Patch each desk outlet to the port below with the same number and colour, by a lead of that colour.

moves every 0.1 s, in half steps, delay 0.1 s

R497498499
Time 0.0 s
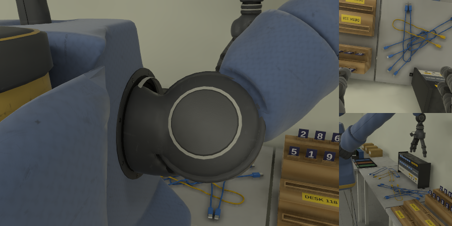C523 R559562468500600500405501530152t500408677i515590678m485590678e612455373

B500503500
B498510500
R495496498 B496520500
B495530500
B493539500
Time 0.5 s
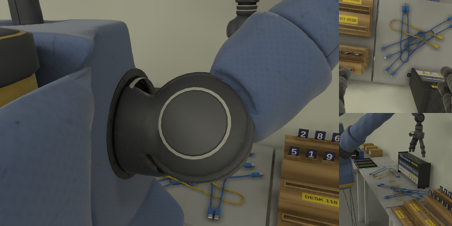C523 R556562469500600500405500530152t500408677i515590678m485590678e608455374

B492547500
B490554500
B489560500
B489564500
B489567500
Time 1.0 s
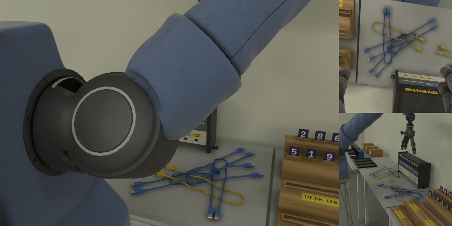C523 R526562472500600500405500530152t500408677i515590678m485590678e582455378

B488570500
B487570500
B488567500
B489564500
B489560500
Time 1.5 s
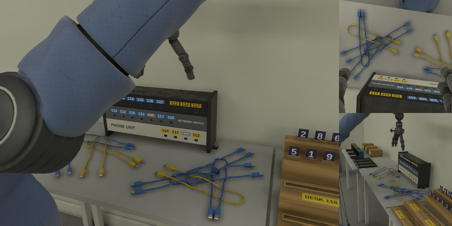C523 R490561477501600500405501530152t500408677i515590678m485590678e546455382

B490553500
B492545501
B494538500
B495528500
B497518500
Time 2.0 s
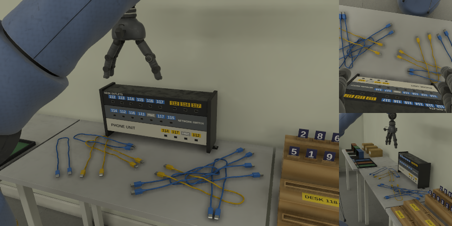C523 R465561480501600500405501530152t500408677i515590678m485590678e520456386

B498508500
hold
hold
hold
hold
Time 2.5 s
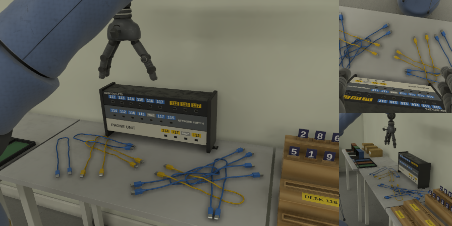C523 R462562481500600500405500530152t500408677i515590678m485590678e515456386

hold
hold
hold
hold
hold
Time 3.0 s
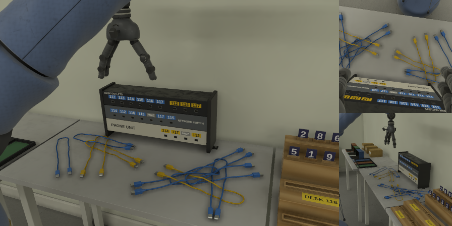C523 R462562481500600500405500530152t500408677i515590678m485590678e515455386

Re506500504
R496498500e507496506
Re508492507
R497500497e510492508
Re513488509
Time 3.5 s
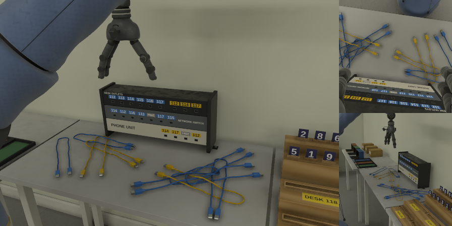C523 R462562481500600500405501530152t500408677i515590678m485590678e515454387

Re514486511
Re512484512
R497500499e512484512
Re513484514
R497498499e513482514
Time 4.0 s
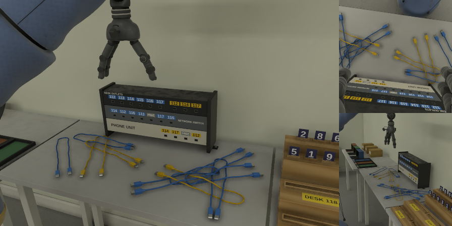C523 R462562481500600500405501530152t500408677i515590678m485590678e517449390

Re513480514
Re513480514
Re513480514
Re511482515
R497496497e510484513
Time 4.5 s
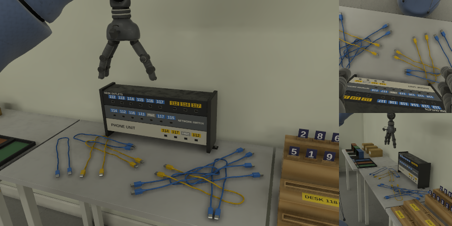C523 R462562481500600500405500530152t500408677i515590678m485590678e519442394

Re509486509
Re509490509
Re508492507
hold
Re505498502
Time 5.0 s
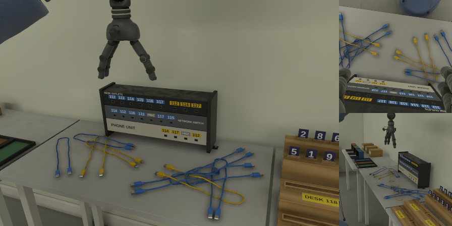C523 R462562481500600500405500530152t500408677i515590678m485590678e521437397

hold
R497494499
hold
hold
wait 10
R499498503514502496500e524526485
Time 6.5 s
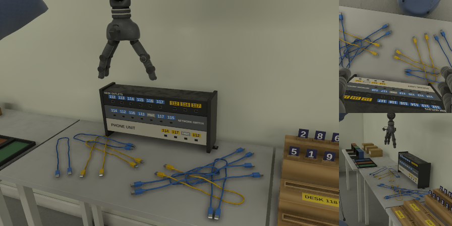C523 R462562481500600500405500530152t500408677i515590678m485590678e521437398

R503498505526504490500e540544473
R504498505534504489500
R502498508536504488500
R499498507536504488500e528528474
R499498507536504488500e535548480
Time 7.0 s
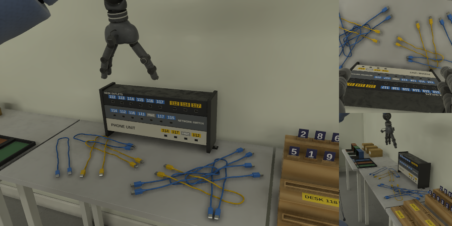C523 R463562483507598518405500532152t500408677i515590678m485590678e527443392

R501500506538504487500
R503502507538504487500
R503500507534504487500
R502500508530504488500
R498500505518502492500
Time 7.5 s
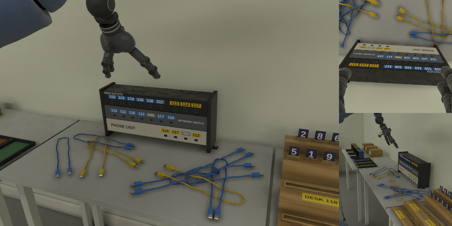C523 R465562486520584550407500536152t500408677i515590678m485590678e532449390

hold
R497496499502500499500
hold
R497500497500502500500t500504500i500496500m500496500
R490516502498506501500t500512500i500488500m500488500
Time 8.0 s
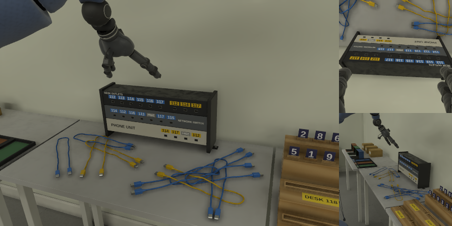C523 R465562487523579557407500537152t500408677i515590678m485590678e532450391

R482532508496512502500
R478540510495516503500t500510499i500490499m500490499
R477540508493518503500t500508499i500490499m500490499e463496568
R478542506493520503500t500507500i500489500m500489500e461498568
R479540507493522503500t500506500i500488500m500488500e462504570
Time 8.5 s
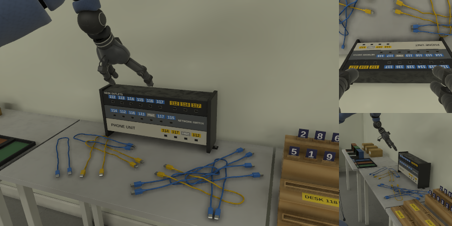C523 R462571489527581551412500547129t500423677i515574678m485574678e524449406

R479540507492524506500t500506500i500487500m500487500e464510565
R479542507492526506500t500507500i500488500m500488500e466514564
R480542509492526506500t500508500i500488500m500488500e468518559
R480540509493526508500t500508500i500488500m500488500e471520551
R480540509493528508500t500509500i500488496m500488496
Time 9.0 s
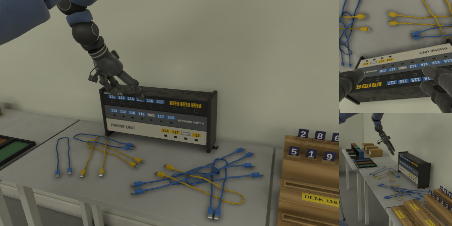C523 R457583491533586539424499566100t500434677i515556678m485556678e513450425

R480540509493528508500t500509500i500488491m500488491
R480540509492528510500t500510500i500487484m500487484
R480540509494530511500t500510500i500488486m500488486
R482540508494530511500t500511494i500489491m500489491
R483540510494530511500t500512489i500490497m500490497e491536528
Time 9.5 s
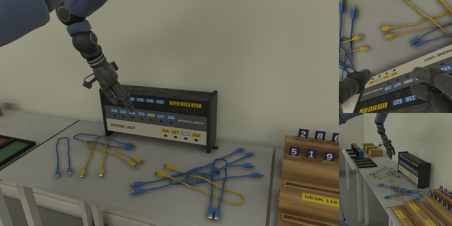C523 R453593494534591525442499581068t500446677i515537666m485537666e506457437

R483540510494530511500t500512484i500494499m500494499e494534525
R483540510496530511500t500513487i500495500m500495500
R484540509497530512500t500510492
R484540509497530512500t500507497i500498500m500498500
R485540511499530512500t500505500
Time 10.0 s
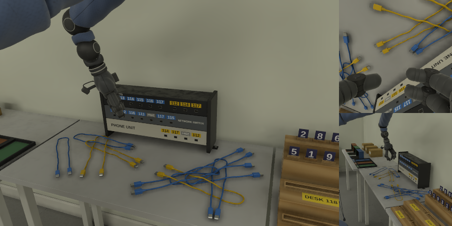C523 R449606497529595511470498595035t500468659i515525660m485525660e504466444

R483540512499528512500t500505501
R483540512499528512500t500504500e510540507
R486540513501528511500t500502500e511538504
R486540513502526510500
R487542515502526510500
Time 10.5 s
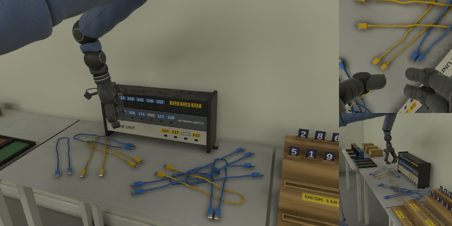C523 R445617500520598503497498600028t500474659i515524660m485524660e504477447

R490540518502524510500
R490540518502522510500
R490540522502520510500
R493538523503518507500e516556497
R496538524503518507500e516572497
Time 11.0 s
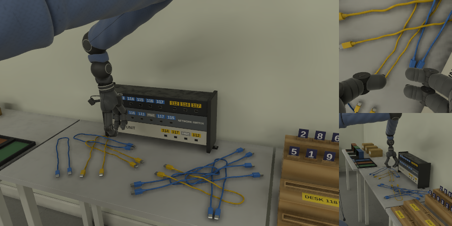C523 R443629505512599500518498598028t500474659i515524660m485524660e506488449

R496538526503516505500
R497538528
R495536527503502501500
R496534526
R498528525
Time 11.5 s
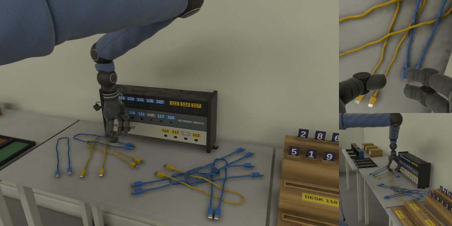C523 R442640512508600500529498596028t500474659i515524660m485524660e507501450

R500518513
hold
R497496499
hold
hold
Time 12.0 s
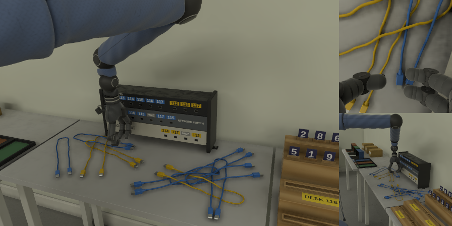C523 R442644516508600501529497596028t500474659i515524660m485524660e505505452

hold
R497496497
R495494498
hold
hold
hold
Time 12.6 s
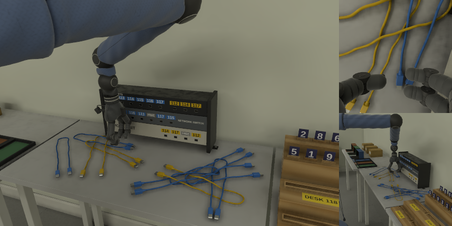C523 R442644516508600501529497596028t500474659i515524660m485524660e505505452

R494516505503492505500t500505500i500495500m500495500
R490534511504486509500e508526494
R492548510506484513500i500495500m500495500e515534489
R494548507506484513500t500500499i500498499m500498499
R496538502504490509500t500506496i500494497m500494497
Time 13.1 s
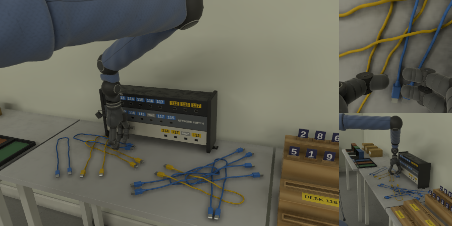C523 R440651518501600504520496598018t500479659i515520660m485520660e506508451

R497526499t500500499i500498499m500498499
R498510501t500506497i500494498m500494498
R498506501t500509497i500491497m500492497
Ri500492497
Rt500495505i500505502m500506503
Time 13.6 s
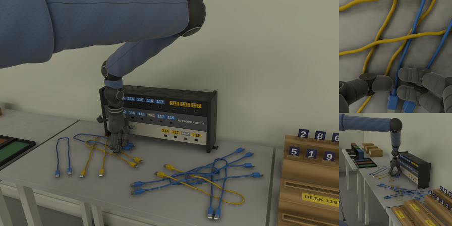C523 R439656518498600505517495598003t500486654i515511657m485512656e508513449

Rt500490507i500509504m500510505
Rt500489508i500510504m500511506
Rt500489508i500504502m500508504
Rt500489507i500501500
Rt500488507
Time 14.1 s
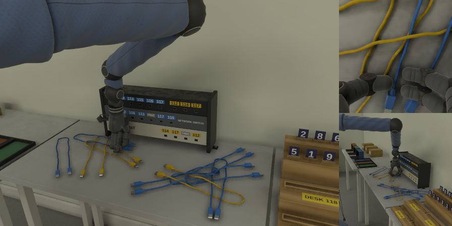C523 R440655519498600505517495598014t500484656i515519661m485520661e508513449

Rm500503501
R499508494t500489507i500499500m500502501
Rt500489507m500501500
Rt500489507m500499500
Rt500500503i500495500m500494499
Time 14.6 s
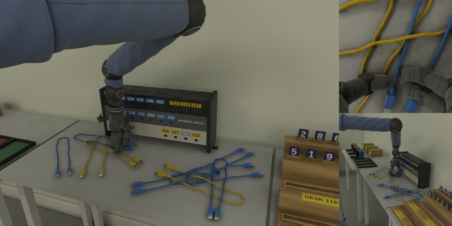C523 R440655519497600505517495598017t500481657i515519660m485522661e508513449

Rt500502502i500495500m500493499
Rt500502501i500495500m500493499
Rt500501502i500495500m500494500
Rt500501502i500495500m500494500
Rt500496503i500495500m500494500
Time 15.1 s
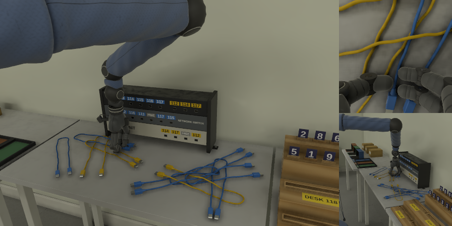C523 R440655518497600505517496598006t500485656i515512660m485514661e508513449

Rt500496502i500495500m500494499
Ri500495500m500494499
Ri500495500m500494500
Ri500495500m500495500
Rt500500502i500498499m500499499
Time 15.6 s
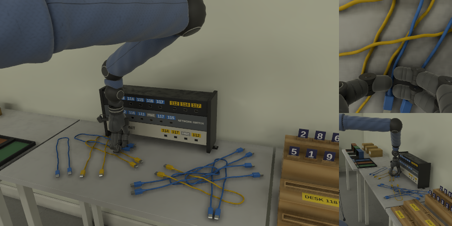C523 R440656519497600505517496598000t500484656i515506661m485506660e508513449

Rt500503501i500497498m500498498
Rt500505500i500496497m500497498
Rm500496498
Rt500504500
hold
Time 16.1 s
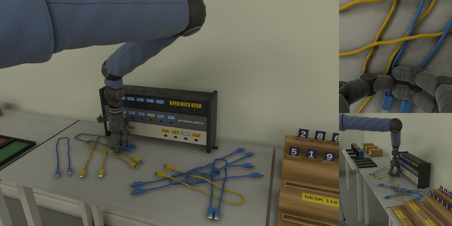C523 R440656518497600505517496598000t500485656i515505660m485505660e508513449

R500502496t500504500i500495497
R499490487
R496480471m500496498
R490476450502504499500e520488482
R488480431500506500500t500502500i500496498m500497499e525490478
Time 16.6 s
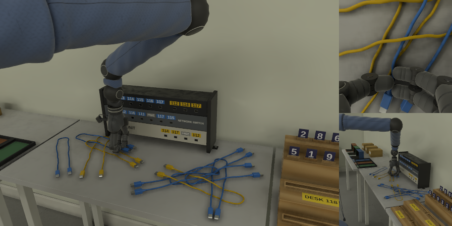C523 R439654516498600505517495598000t500486657i515505661m485505660e510512448

R486488421500506500500t500501500i500497498m500498499e528496474
R486496421500506500500
R486504423t500502500
R488510431497504499500
R492516449
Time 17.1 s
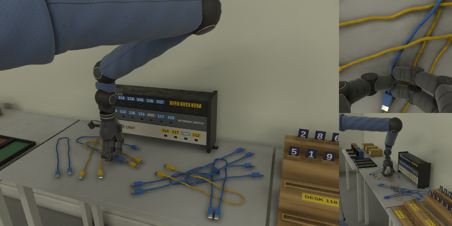C523 R436652497498600506522494597000t500486658i515505661m485504660e517511441

R494516468i500496498e506510495
hold
R497500495500502500500t500501499i500498499m500499500
Rt500497500i500505499m500506501
R497500499t500492500i500515499m500516501
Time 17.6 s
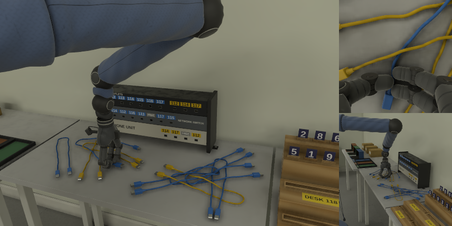C523 R435655489498600506524495597000t500485658i515504661m485504659e518513439

Rt500489500i500519499m500516500
Ri500515500m500515500
hold
hold
hold
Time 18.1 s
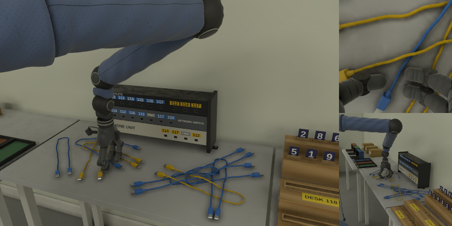C523 R435655489498600506524495597026t500475658i515523660m485523660e518513439

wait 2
R497490499
R497470499
R497452499
R499440498
R499446498e508468490
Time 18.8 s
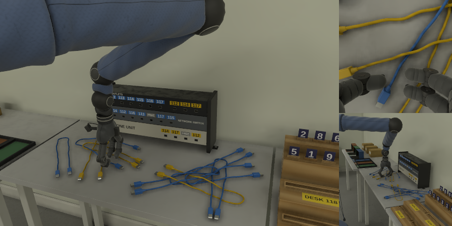C523 R435650489498600506524495597027t500474658i515524660m485524660e519510438

R498468501e503476497
R497490499e500494500
hold
hold
hold
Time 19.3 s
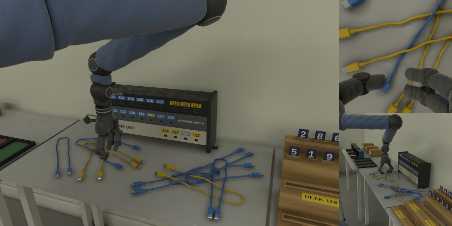C523 R435643489498600506524495597027t500474658i515524660m485524660e519505438

R487494495500482500500
R475490494500462500500
R468488493499442498500e482486519
R465488492499428498500e481482520
R464488493501420497500e481480520
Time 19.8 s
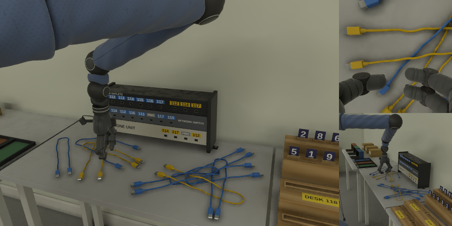C523 R432642488497600505499495600027t500474658i515524660m485524660e517504440

R465488490501416497500e477482522
R465484492502414499500e475472522
R469488490500412500500
R472488491500412500500
R471490494502412499500e477480517
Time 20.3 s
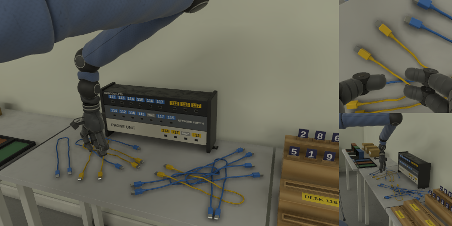C523 R423639486496600503430495571027t500474658i515524660m485524660e511497446

R472490495502414499500e471476522
R472490493501414497500e472476521
R472486493502414499500e475476518
R472492491502412499500e489502509
R475490494502414499500e498516505
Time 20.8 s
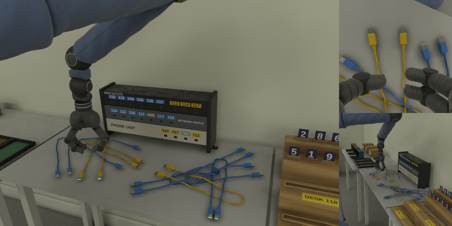C523 R416637484496600501400496499027t500474658i515524660m485524660e503490452

R476492491500414500500e490508511
R475490494501414502500e480486514
R472492493503412501500e474478516
R474492492503414501500e473480517
R473486495503412501500e471474518
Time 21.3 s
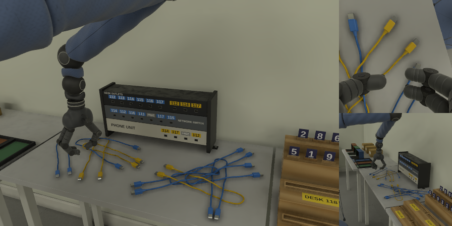C523 R411636483496600498425496434027t500474658i515524660m485524660e499489455

R475492494501414502500
R475492494501412502500e489512509
R473490495501412502500e489516509
R474492492501414502500e480500514
R471492494501414502500e467482519
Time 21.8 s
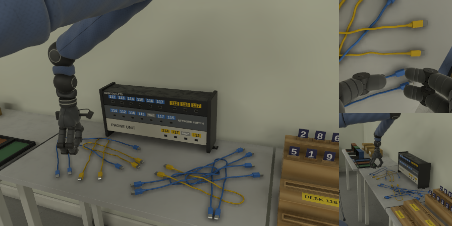C523 R404634481497600496503496400027t500474658i515524660m485524660e493487459

R471492494501414502500e459478521
R470492492500412500500
R470492492498412501500
R470494492499414503500e452478520
R470496492499414503500
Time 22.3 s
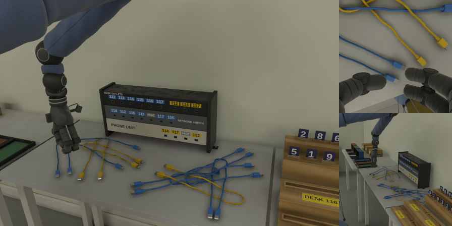C523 R397632479499600494574496433027t500474658i515524660m485524660e481481465

R465498492500414500500
R465504492500414500500
R469516490498416501500e445494523
R476522491498422501500e450502521
R482524495498436501500e481534515
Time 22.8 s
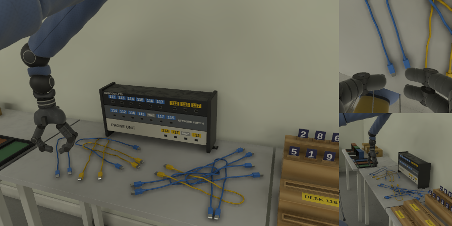C523 R389634478504600494600497505027t500474658i515524660m485524660e466476471

R492526497500454500500e509552509
R499536498500474500500e523570507
R499542498e527576505
R497530499e519556502
hold
